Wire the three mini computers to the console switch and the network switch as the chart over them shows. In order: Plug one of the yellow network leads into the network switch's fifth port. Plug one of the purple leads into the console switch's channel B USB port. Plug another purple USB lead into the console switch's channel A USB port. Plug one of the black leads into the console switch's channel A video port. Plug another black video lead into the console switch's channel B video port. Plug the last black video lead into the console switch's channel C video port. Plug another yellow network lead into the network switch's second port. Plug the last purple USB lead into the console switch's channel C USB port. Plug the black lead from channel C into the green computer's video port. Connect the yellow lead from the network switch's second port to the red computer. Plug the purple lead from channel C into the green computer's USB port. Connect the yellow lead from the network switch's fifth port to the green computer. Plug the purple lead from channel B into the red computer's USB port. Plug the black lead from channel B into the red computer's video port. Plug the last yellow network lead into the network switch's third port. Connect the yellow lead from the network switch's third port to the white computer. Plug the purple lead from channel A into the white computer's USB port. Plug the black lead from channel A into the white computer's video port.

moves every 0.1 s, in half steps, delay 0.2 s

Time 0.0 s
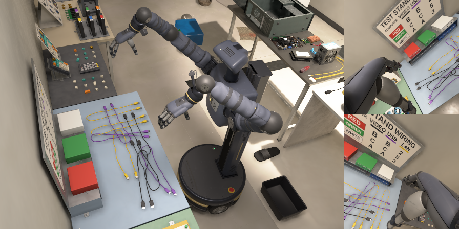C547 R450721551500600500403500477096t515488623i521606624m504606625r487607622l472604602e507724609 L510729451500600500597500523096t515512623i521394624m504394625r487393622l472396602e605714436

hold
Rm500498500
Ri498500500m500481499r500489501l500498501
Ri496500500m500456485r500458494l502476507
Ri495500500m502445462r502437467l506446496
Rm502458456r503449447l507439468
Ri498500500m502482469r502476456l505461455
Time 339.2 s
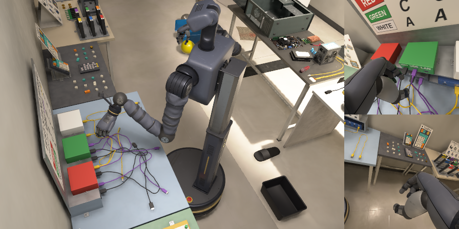C547 R532782673498598480400500509016t515525625i515569626m507543574r490540566l478539560e616775649 L419805494478597509556505582013t515473624i515433626m507456574r490459566l479461560e507806486

L512474507502564498500e511478423
L510472508500564498500e507472422
L510474508500564498500e501472432
L510474508502564498500
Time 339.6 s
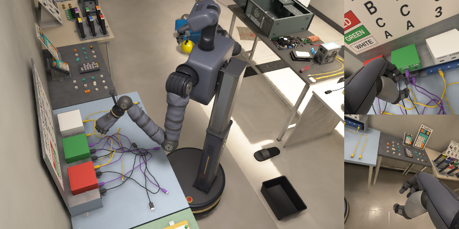C547 R532782673498598480400500509016t515525625i515569626m507543574r490540566l478539560e616775649 L422800496485597517585504552013t515473624i515433626m507456574r490459566l479461560e509803474

L510474508502564498500
L510474508500564498500
L510474508500564498500
L510474510500564498500
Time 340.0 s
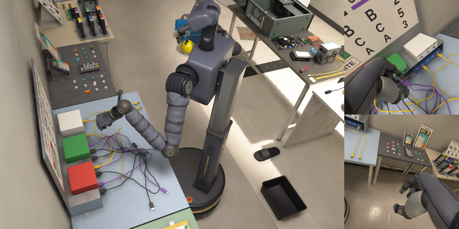C547 R532782673498598480400500509016t515525625i515569626m507543574r490540566l478539560e616775649 L425794498497598521600503500013t515473624i515433626m507456574r490459566l479461560e507795458

L510474510500564498500
L510474510500564498500
L510474510498564498500
L510476510498556500500e457474484
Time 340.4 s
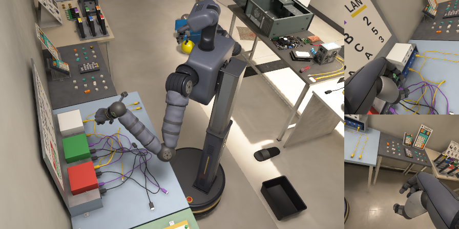C547 R532782673498598480400500509016t515525625i515569626m507543574r490540566l478539560e616775649 L428788500508598518588501453013t515473624i515433626m507456574r490459566l479461560e501788450

L508480508500548500500
L508484506500538498500
L506488504500528498500
L502494502500514500500
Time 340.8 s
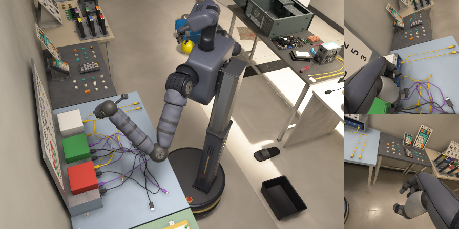C547 R532782673498598480400500509016t515525625i515569626m507543574r490540566l478539560e616775649 L430784501515598513563501422013t515473624i515433626m507456574r490459566l479461560e492783447

L500498502500504500500
hold
hold
hold
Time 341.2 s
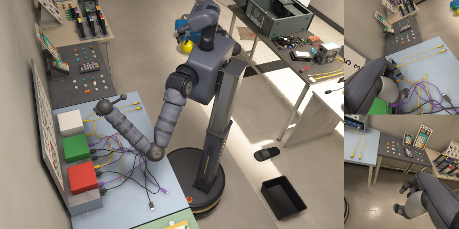C547 R532782673498598480400500509016t515525625i515569626m507543574r490540566l478539560e616775649 L431782502516598511555500417013t515473624i515433626m507456574r490459566l479461560e491782446

B500500504
B500500512
B500500521
L500500498 B500500529
R498500498 B500500536
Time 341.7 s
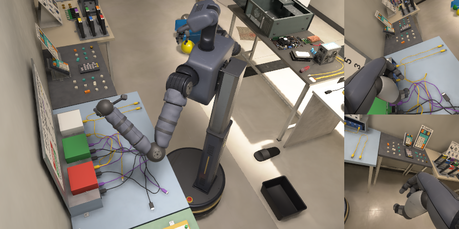C547 R529782672499598480400500506016t515525625i515569626m507543574r490540566l478539560e612775651 L432782499516598511557500418013t515473624i515433626m507456574r490459566l479461560e494782444

B500500544
L502502498 B500500551
B500500558
L500500498 B500500563
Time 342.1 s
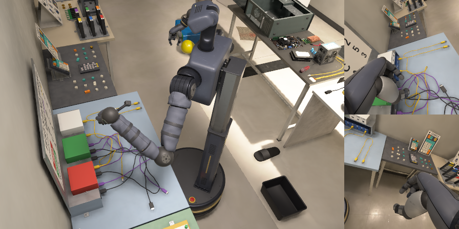C547 R516782668501598480400500497016t515525625i515569626m507543574r490540566l478539560e602775655 L436782486515598513565500424013t515473624i515433626m507456574r490459566l479461560e502782439

R498498498 B500500568
B500500573
L502500498 B500500577
B500500579
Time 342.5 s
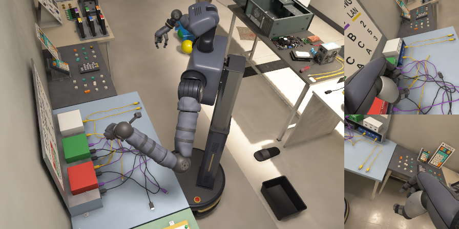C547 R489782656505598481403500475016t515525625i515569626m507543574r490540566l478539560e573775662 L451782461512598516580500440013t515473624i515433626m507456574r490459566l479461560e529782428

B499500581
B499500583
B500500584
R500500500 B500500583
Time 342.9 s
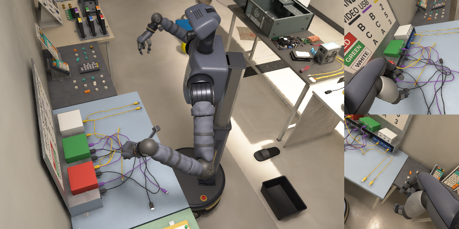C547 R464782635510598483412500453016t515525625i515569626m507543574r490540566l478539560e543775662 L473783437508598518592500460013t515473624i515433626m507456574r490459566l479461560e558782424

B500500582
B500500580
B500500577
B500500572
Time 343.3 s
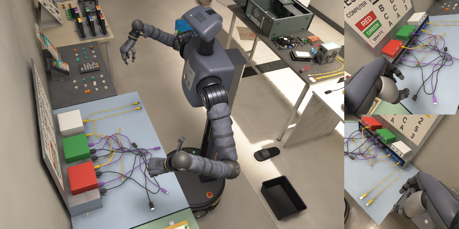C547 R445782612513598485424500435016t515525625i515569626m507543574r490540566l478539560e521775656 L498783420504598519598500481013t515473624i515433626m507456574r490459566l479461560e580782425

B500500568
B500500563
L498500500 B500500557
R500500502 B500500550
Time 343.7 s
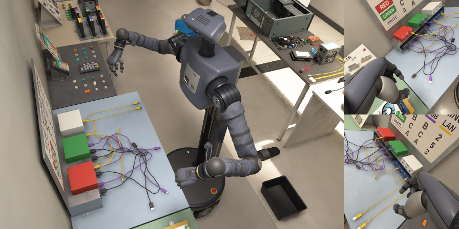C547 R433782585516598489440500420016t515525625i515569626m507543574r490540566l478539560e496775645 L526783410499598520600500504013t515473624i515433626m507456574r490459566l479461560e604782432

B500500543
L498498502 B500500535
R502500502 B499500527
B499500519
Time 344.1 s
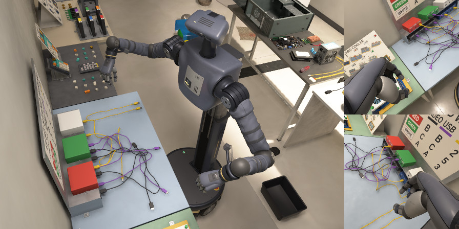C547 R427782563518598491455500411016t515525625i515569626m507543574r490540566l478539560e479775632 L549783406496598519598500520013t515473624i515433626m507456574r490459566l479461560e623782442

R500500502 B500500511
R500500502 L498500500
hold
hold
